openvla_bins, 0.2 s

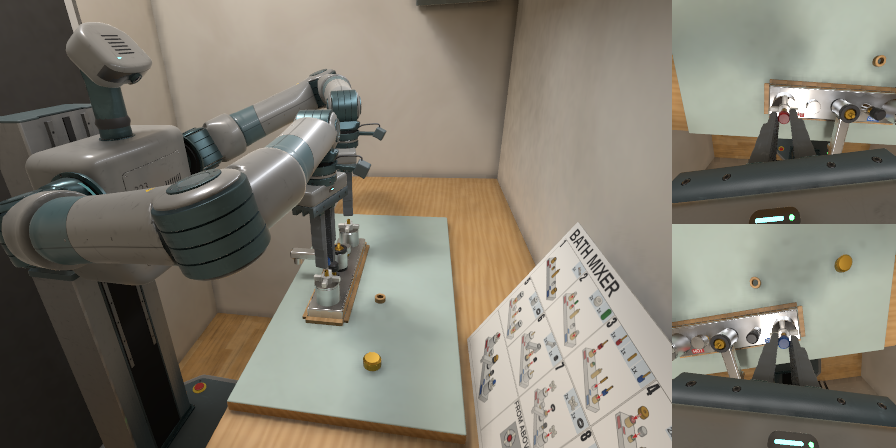R -21 70 821, 5 91 41, -49 38 -78, 19. L 31 -39 1046, 5 91 42, 0 42 -91, 19. Base. Camera 556, -5 -91 -42

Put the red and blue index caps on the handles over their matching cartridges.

128 134 131 129 129 127 26 128 134 131 128 128 128 26 128 128 128
